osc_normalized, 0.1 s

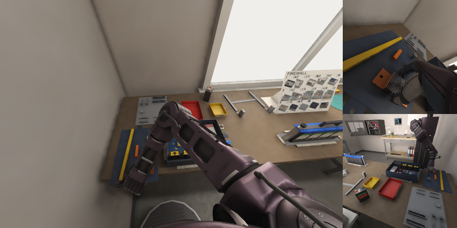R 349 84 23, 0 0 -100, 99 -12 0, 42, tips 13 10 105, 20 64 105, 5 65 105, -8 34 55, -18 33 50. Base. Head -12 48. Camera 128 -17 661, 65 -14 -74, -21 -98 0

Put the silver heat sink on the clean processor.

[-0.001, 0.002, 0.004, 0.000, 0.001, 0.007, 0.37, 0.000, 0.013, -0.004, 0.000, -0.006, -0.001, 0.000, 0.000, 0.000, 0.000, 0.000, 0.000, 0.000, 0.000, 0.000, 0.000, 0.000, 0.000, 0.000, 0.000]
